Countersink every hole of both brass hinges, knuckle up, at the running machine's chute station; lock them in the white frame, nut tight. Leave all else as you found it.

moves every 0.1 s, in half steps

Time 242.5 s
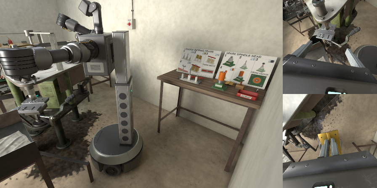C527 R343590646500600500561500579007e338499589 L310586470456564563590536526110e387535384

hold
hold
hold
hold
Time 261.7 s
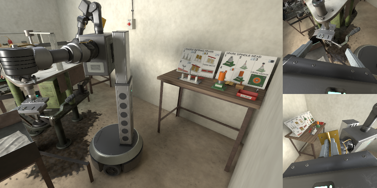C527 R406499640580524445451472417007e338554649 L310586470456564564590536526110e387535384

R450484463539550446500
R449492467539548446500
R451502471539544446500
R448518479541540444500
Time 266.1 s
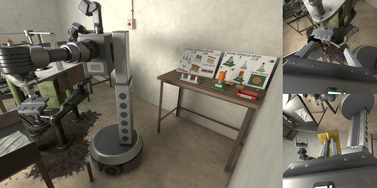C527 R343569589513576437567540562007e367537683 L312589476459565563591533525092e381533385

R472588461528526495500e441492453 L522550582501502486500
R470592457530526495500e430490442 L523550588501502486500
R470592457530526497500e427486433 L525552588501502486500
R472594459530526497500e426492423 L527552588501502486500
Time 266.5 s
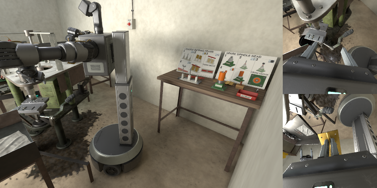C527 R338588580506587451578526556007e354536672 L316599493466569564594524524078e364532394

R472592459530528497500e425490415 L527552590501502486500
R472592459530528497500e426494401 L527552592501504486500
R472592457530528497500e428492394 L525552592501504486500
R472594457530528497500e433500386 L525554590501502486500
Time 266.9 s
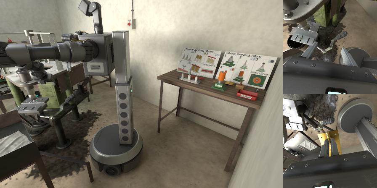C527 R332606572501595469588514545007e340535653 L321610511474572565596514522078e345534408

R472590459530526497500e440496379 L525552588501502488500
R474590460530526497500e449508370 L526552586501502486500
R474586460528526497500e458516375 L524546584501502488500
R478582462526524498500e468518378 L524544578499502488500
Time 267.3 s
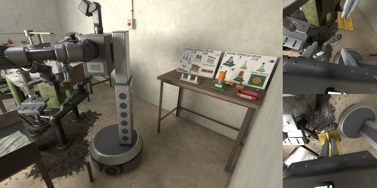C527 R327625564500599489595504530007e329536629 L326620528482573565598505521078e332541426

R481562470522520498500e478510400 L518534563499502490500
R488544479516514498500 L514526543
R493520489 L506512522
R500508496502502502500
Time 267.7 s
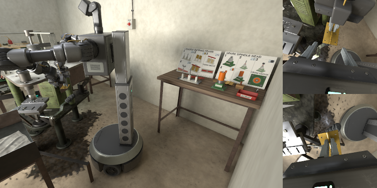C527 R324634559501600500598499520007e326539613 L328626538486574565598500520078e326546437

L502500502500500500500
L502498500
hold
hold
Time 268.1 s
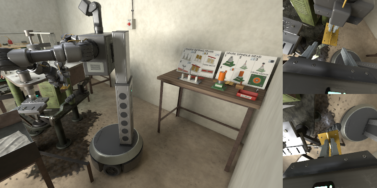C527 R324635559500600501598500520007e326539613 L328626538486574565598500520078e326546437

hold
hold
hold
R500498500
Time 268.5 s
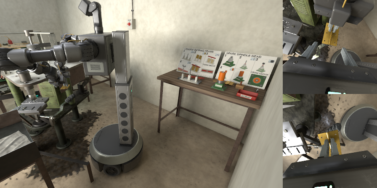C527 R324635559500600500598500520007e326539613 L329626538486574565598500520078e326546437

hold
hold
hold
hold
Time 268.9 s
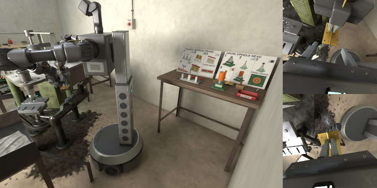C527 R324635559500600500598500520007e326539613 L328626538486574565598500520078e326546437

hold
hold
L500502502500500500496
L497510510
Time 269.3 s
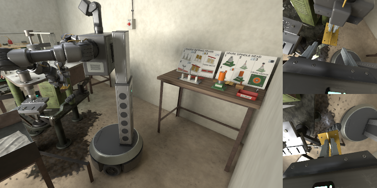C527 R324635559500600500598500520007e326539613 L328626538486574565598500520078e326546437

L496520518
L493530527
L491536531
L493534531
